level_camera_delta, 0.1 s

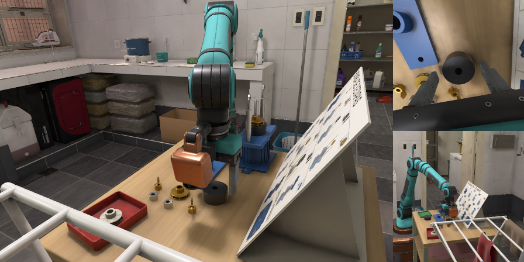R 26 332 517, 0 100 0, 88 0 -48, 76. Camera 1170, -2 36 93, 100 5 0

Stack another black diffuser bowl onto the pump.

R500510500
